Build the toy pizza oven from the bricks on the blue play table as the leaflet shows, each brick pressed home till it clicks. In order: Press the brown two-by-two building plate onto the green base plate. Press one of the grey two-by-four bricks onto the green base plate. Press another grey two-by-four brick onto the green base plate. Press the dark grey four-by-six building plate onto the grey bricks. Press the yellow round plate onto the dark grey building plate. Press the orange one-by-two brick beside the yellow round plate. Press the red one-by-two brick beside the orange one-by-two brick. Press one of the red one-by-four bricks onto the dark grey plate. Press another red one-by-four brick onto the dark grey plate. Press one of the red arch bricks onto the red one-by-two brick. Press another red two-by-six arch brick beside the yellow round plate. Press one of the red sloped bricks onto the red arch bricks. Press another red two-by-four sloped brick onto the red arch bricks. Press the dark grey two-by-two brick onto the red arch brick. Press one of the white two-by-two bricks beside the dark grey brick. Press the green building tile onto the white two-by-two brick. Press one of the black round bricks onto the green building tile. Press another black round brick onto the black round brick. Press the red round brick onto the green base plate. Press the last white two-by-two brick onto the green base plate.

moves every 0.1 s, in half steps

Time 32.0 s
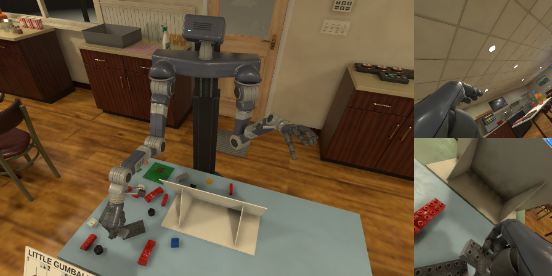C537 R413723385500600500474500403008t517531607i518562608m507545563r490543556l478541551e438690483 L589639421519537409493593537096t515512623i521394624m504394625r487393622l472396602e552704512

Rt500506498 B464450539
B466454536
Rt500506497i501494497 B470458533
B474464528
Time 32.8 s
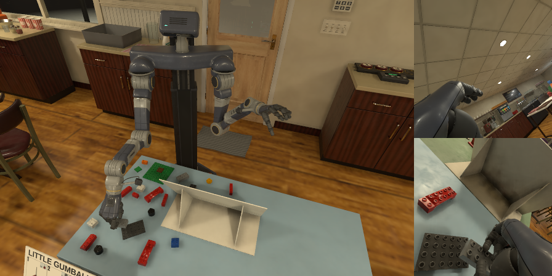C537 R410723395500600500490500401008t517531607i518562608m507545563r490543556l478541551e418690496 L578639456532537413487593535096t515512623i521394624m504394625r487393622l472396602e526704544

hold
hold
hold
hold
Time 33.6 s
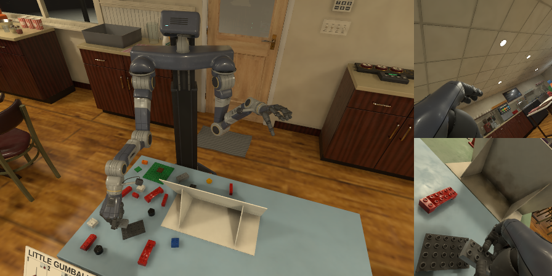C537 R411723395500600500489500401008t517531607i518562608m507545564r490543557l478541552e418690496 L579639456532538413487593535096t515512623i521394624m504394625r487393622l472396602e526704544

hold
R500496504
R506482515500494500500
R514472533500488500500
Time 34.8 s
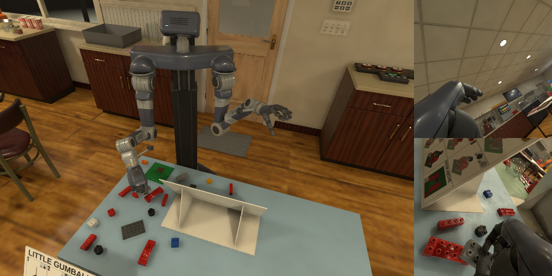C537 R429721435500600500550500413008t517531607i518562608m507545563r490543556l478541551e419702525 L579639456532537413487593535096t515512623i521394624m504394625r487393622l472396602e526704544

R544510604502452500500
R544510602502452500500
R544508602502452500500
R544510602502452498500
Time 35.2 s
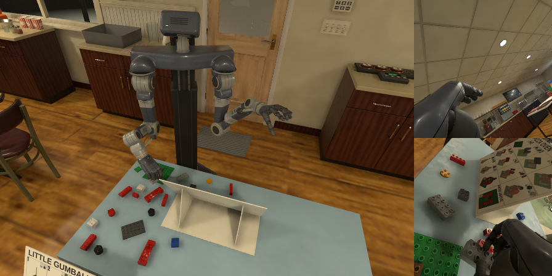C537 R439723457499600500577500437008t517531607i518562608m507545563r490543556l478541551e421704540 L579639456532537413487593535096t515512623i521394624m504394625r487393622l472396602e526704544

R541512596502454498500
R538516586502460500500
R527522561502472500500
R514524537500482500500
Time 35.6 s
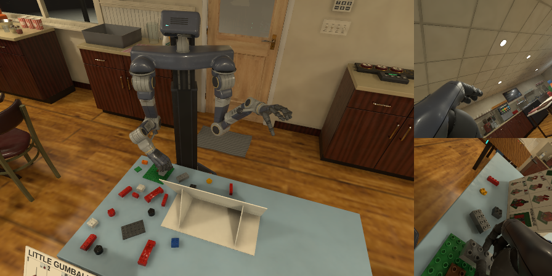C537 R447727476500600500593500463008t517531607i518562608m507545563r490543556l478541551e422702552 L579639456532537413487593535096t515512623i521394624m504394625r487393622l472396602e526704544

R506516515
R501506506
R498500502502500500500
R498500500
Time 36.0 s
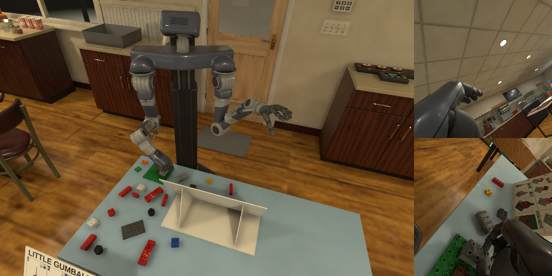C537 R447728477500600500594501465008t517531607i518562608m507545563r490543556l478541551e422702554 L579639456532537413487593535096t515512623i521394624m504394625r487393622l472396602e526704544

hold
hold
R496500496500502500500
R491502491498504500500
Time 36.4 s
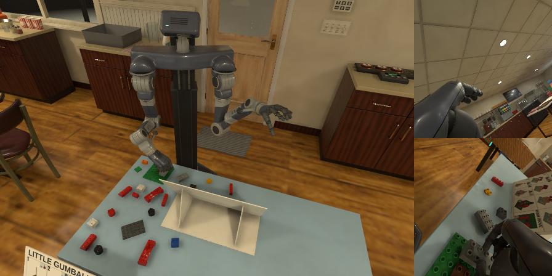C537 R447729476499600501593501464008t517531607i518562608m507545563r490543556l478541551e422702554 L579639456532537413487593535096t515512623i521394624m504394625r487393622l472396602e526704544

R491506495
R496510500
R496508502
R496506502500500502500
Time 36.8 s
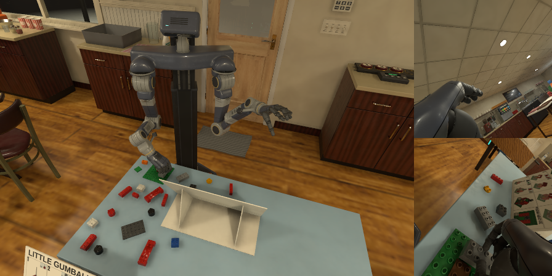C537 R446730475499600500593501463008t517531607i518562608m507545563r490543556l478541551e422702554 L579639456532537413487593535096t515512623i521394624m504394625r487393622l472396602e526704544

R498506502
R500506502
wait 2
R500506502
R500510502
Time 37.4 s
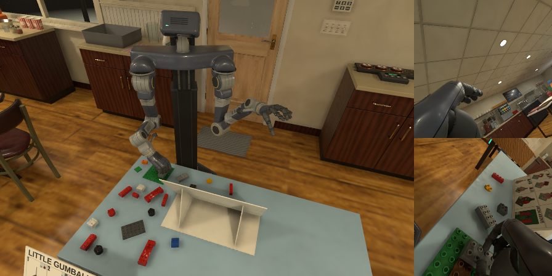C537 R446731475499600500593501463008t517531606i518562608m507545563r490543556l478541551e422702554 L579639456532537413487593535096t515512623i521394624m504394625r487393622l472396602e526703544

R498514502
R498516502
R500520502
R500524502
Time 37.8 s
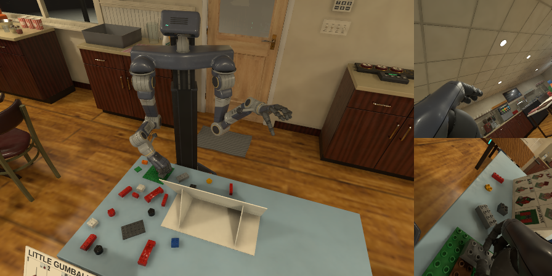C537 R446732475499600499593501463008t517531606i518563607m507545563r490543556l478541551e422702555 L579639456532537413487593535096t515512623i521394624m504394625r487393622l472396602e526703544

R498526502
R498526502502500500500
R500530502
R500532502
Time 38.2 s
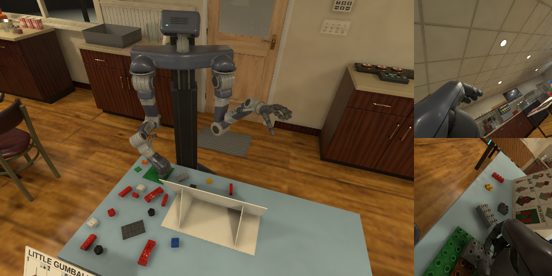C537 R445733475500600499593500463008t518531605i518563606m507545563r490543556l478541551e422702555 L579639457532537413487593535096t515512623i521394624m504394625r487393622l472396602e526703544

R500532502
hold
hold
R500514502t500504500i500495500
R500500502t500500501i500499500
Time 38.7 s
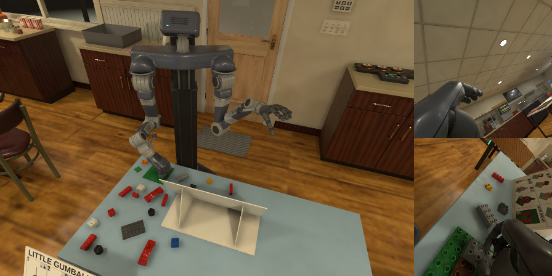C537 R445733475500600499593500463008t517531605i518563606m507545563r490543556l478541551e422702555 L579639457532537413487593535096t515512623i521394624m504394625r487393622l472396602e526704544

R500496502t500499500i500501500
R500496502i500501499
R500494502t500499499
R500490502
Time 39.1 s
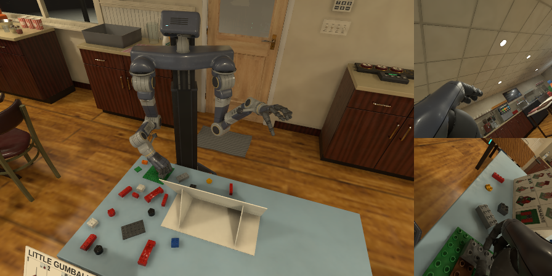C537 R446732475499600500593501463009t517530605i518564605m507545563r490543556l478541551e422702554 L579639456532537413487593535096t515512623i521394624m504394625r487393622l472396602e526704544

R502478502500504500500
R508464499500508500500t500499501i500501501m500499504r500498502l500499502
R531462492500522500500t500498501i500502501m500500506r500499504l500499503
R559470487500538500500t500498501i500502502m500500506
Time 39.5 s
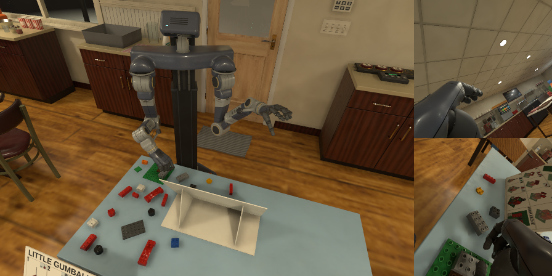C537 R449726475499600501589501455011t517529605i518565606m507544566r490542558l478540553e421702553 L579639456532537413487593535096t515512623i521394624m504394625r487393622l472396602e526704544

R579486485498546498500m500500506r500499507l501499505
R586500482498548498500m500499505
R579512483498544498500m500499504l501499504
R565520484498538498500r500500502
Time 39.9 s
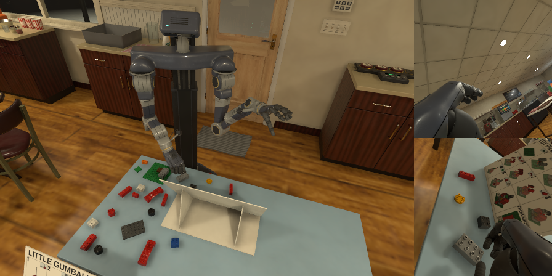C537 R468726470500600500566501425012t518527606i518566608m507543573r490541565l479539558e418702553 L579639456532538413487593535096t515512623i521394624m504394625r487393622l472396602e526704544

R538528494498528498500l500500502
R514528498498518498500l500500501
R502518502
R500506502500502500500
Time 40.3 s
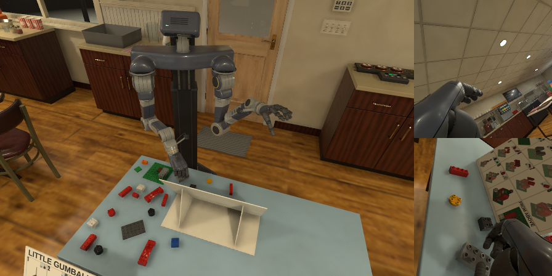C537 R472730469500600500557500418012t518527606i518566608m507543574r490541566l479539560e417702553 L579639456532537413487593535096t515512623i521394624m504394625r487393622l472396602e526704544

hold
hold
R498508500
R498514502
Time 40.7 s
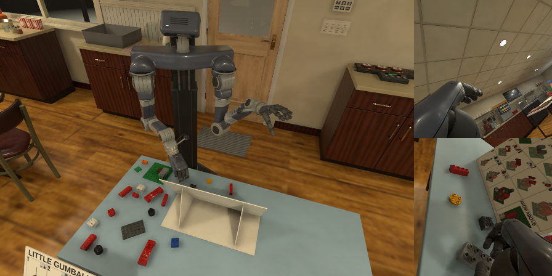C537 R472732469500600500557500418012t518527606i518566608m507543574r490541566l479539560e417702553 L579639456532537413487593535096t515512623i521394624m504394625r487393622l472396602e526704544

R498516502
R498514500
hold
hold
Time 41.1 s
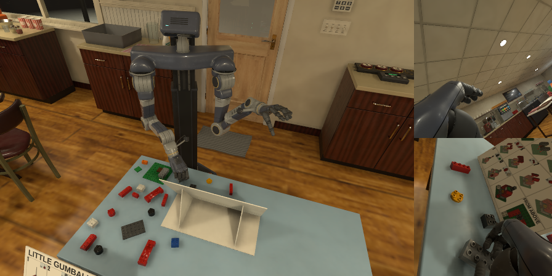C537 R472734469500600500557500418012t518527606i518566608m507543574r490541566l479539560e417702554 L579639456532537413487593535096t515512623i521394624m504394625r487393622l472396602e526704544

R500500502
Rt500505500i500495500
hold
Ri500495500
Rt500498500i500499500
Rt500501499i500497499m500500499r500500499l500500499
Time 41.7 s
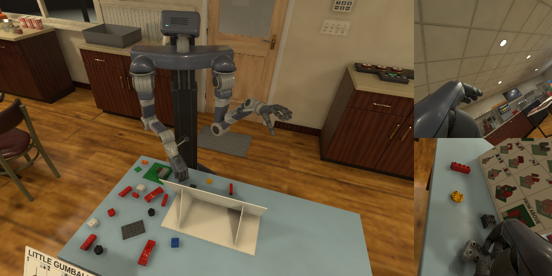C537 R472734469500600500557500418008t517530606i518562608m507543574r490541566l479539560e417702554 L579639456532537413487593535096t515512623i521394624m504394625r487393622l472396602e526703544

Rt500505498i501495497m500500497r500500497l501500497
Rt500507497i501494496
Rm500500497r500500497l501501497
Rt501508497i502491497m500500497r500500497l501500497
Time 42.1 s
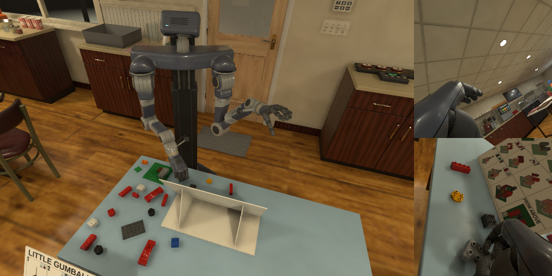C537 R472734469500600500557500418007t517531606i518563607m507543570r490541562l479540556e417702554 L579639456532537413487593535096t515512623i521394624m504394625r487393622l472396602e526704544

Rt501507497m500500497l500500498
Rm500500497r500500497l500500498
hold
Rm500500497r500501497l500501498
R498488502
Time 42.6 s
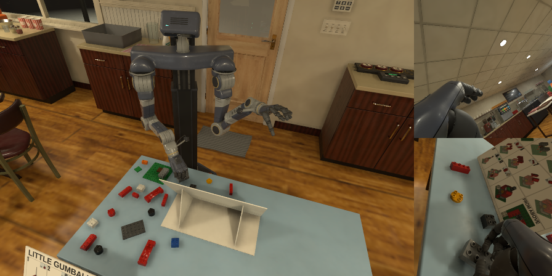C537 R472734469500600500557500418007t518531607i519562608m507543566r490541559l479540553e417702554 L579639456532537413487593535096t515512623i521394624m504394625r487393622l472396602e526703544

R498464502
R500446500t500505497i500494496m500501498r500501498l500501498
R500444502t500503498i500496497l500501499
R498456502m500501499r499501499
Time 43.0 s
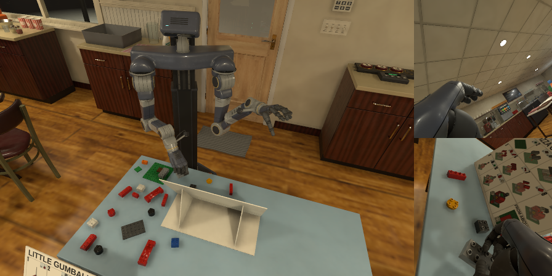C537 R472724469500600500557500418007t518531607i518562608m507544564r490542557l478541551e417703550 L579639456532537413487593535096t515512623i521394624m504394625r487393622l472396602e526704544

Rm500501501r499501501l500500501
Ri501495498
Rm500500501
hold
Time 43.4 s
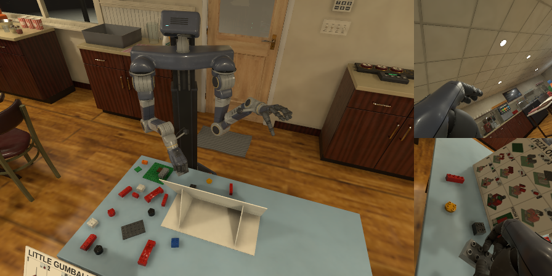C537 R472722469500600500557500418008t518531607i518562608m507545565r490543558l478541552e417703549 L579639456532537413487593535096t515512623i521394624m504394625r487393622l472396602e526704544

R500494500t500503498r500500499 L498494502
R500480500m500500499l501500499e502482498 L498480502e500482500
R500464502t500504498i501494497e500464500 L498464502e500464502
R498454502e500456498 L498454504e502456498
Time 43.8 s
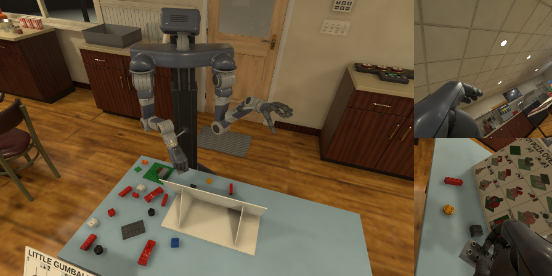C537 R472719469500600500557500418008t518531607i518562608m507545564r490542557l478541552e417699548 L579636456532537413487593535096t515512623i521394624m504394625r487393622l472396602e526700544

R498452502m500500499r500501499e502460496 L498452502e503458494
R498458502l500501500e502460498 L498456500e502460498
R498472502e498460504 L500472502e495462509
R500488502e498478504 L500488502e493480509
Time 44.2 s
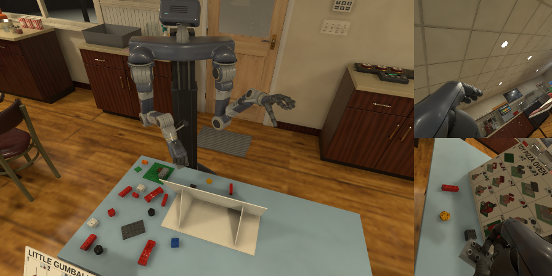C537 R472709469500600500557500418008t518531607i518562608m507545563r490543556l478542551e417690548 L579626456532538413487593535096t515512623i521394624m504394625r487393622l472396602e526691544

Rt500505498
Ri501493497
hold
Rt500505497
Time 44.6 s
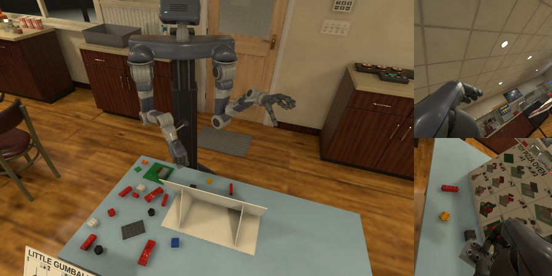C537 R472708469500600500557500418008t518531607i518562608m507545563r490543556l478542551e417690548 L579626456532538413487593535096t515512623i521394624m504394625r487393622l472396602e526690544

R496496502
R485488506500496500500t500506497
R467484512500490500500i502493496
R442502519500480500500
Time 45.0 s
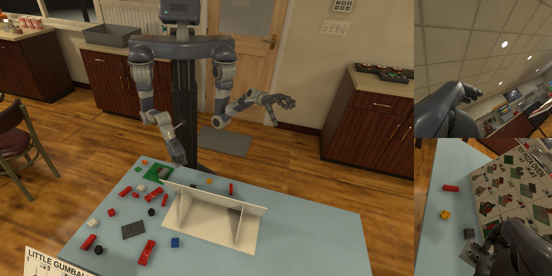C537 R470707470500600500559500419008t518531607i518562608m507545563r490543556l478542551e417689550 L579626456532538413487593535096t515512623i521394624m504394625r487393622l472396602e526690544

R422524525500472500500
R413536528500466500500t500507497i501492496
R411542529500464500500i501491495
R410546527500464500500t500507496
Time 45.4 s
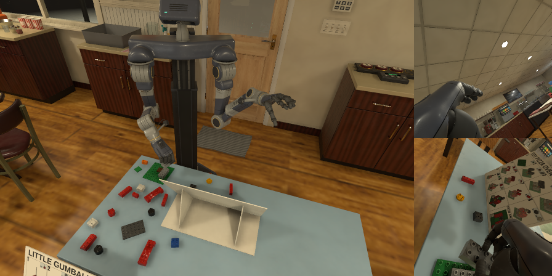C537 R450714476500600500578500437008t518531607i518562608m507545563r490543556l478542551e421687562 L579626456532537413487593535096t515512623i521394624m504394625r487393622l472396602e526690544

R414546526500464500500
R422544525500466500500t500508496
R434542520500470502500
R455538513500478502500
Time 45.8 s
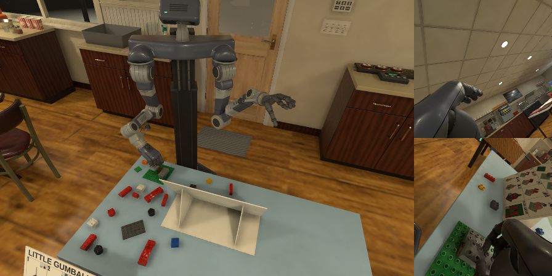C537 R435723481501600500590499456008t518531607i518562608m507545563r490543556l478542551e424687561 L579626456532538413487593535096t515512623i521394624m504394625r487393622l472396602e526690544

R477530509500488502500
R491516505
R498504502500498500500
hold
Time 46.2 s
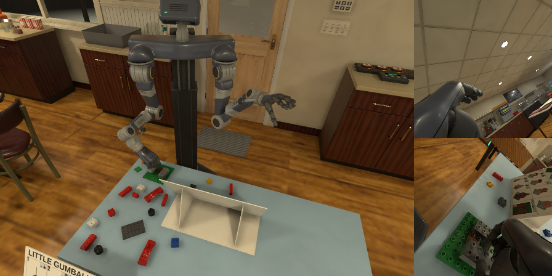C537 R430728482500600500593500463008t518531607i518562608m507545563r490543556l478542551e424687560 L579626456532537413487593535096t515512623i521394624m504394625r487393622l472396602e526690544

hold
R500500500
R500502500502498500500
R500506502
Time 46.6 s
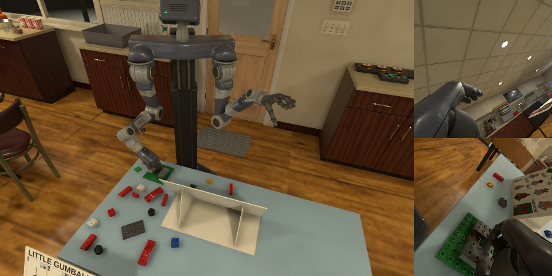C537 R430728482501600501593500464008t518531607i518562608m507545563r490543556l478542551e424687559 L579626456532537413487593535096t515512623i521394624m504394625r487393622l472396602e526690544

R500508502
R502508500
R502506500
R502506500
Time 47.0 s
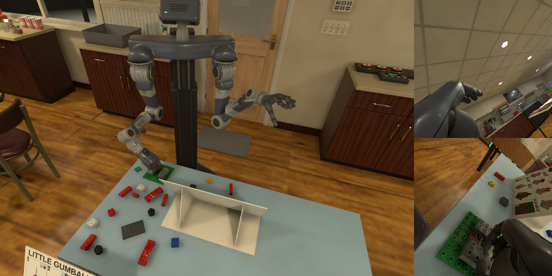C537 R431730482501600501593500464008t518531607i518562608m507545563r490543556l478542551e424687559 L579626456532537413487593535096t515512623i521394624m504394625r487393622l472396602e526690544

R502506502
R500506502
R500504502
hold
hold
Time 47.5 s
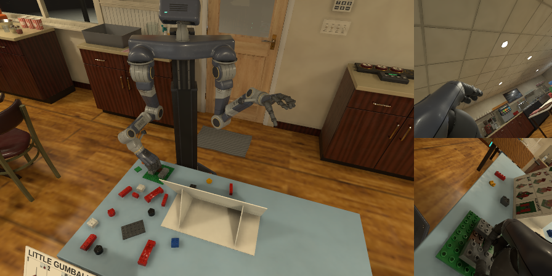C537 R431731482501600501593500464008t518531607i518562608m507545563r490543556l478542551e424687560 L579626456532537413487593535096t515512623i521394624m504394625r487393622l472396602e526690544

R500506502
R500510502
R500512502
R500516502
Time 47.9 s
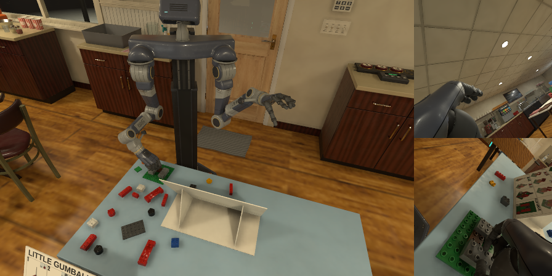C537 R431732482501600500593500464008t518531606i518562607m507545563r490543556l478542551e424687560 L579625456532537413487593535096t515512623i521394624m504394625r487393622l472396602e526690544

R500520502
R500524502
R500526502
R500526502
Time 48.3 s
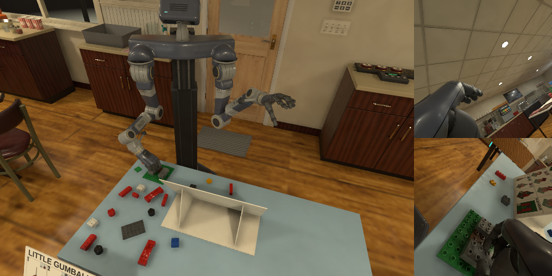C537 R431733481501600500593499464008t518531605i518563606m507545563r490543556l478542551e424687560 L579625456532537413487593535096t515512623i521394624m504394625r487393622l472396602e526690544

R500530502
R500532502
R500532502
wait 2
R500514502t500504500i501495500
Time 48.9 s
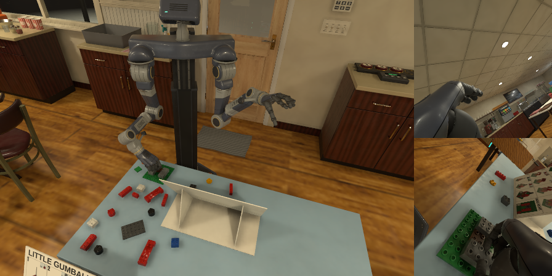C537 R431733481501600500593499464008t518531604i518563606m507545563r490543556l478542551e424687560 L579625457532537413487593535096t515512623i521394624m504394625r487393622l472396602e526690544

R500500502t500501500i500499500
R500496502t500499500i500501500
R500496502i500501499
R500494502
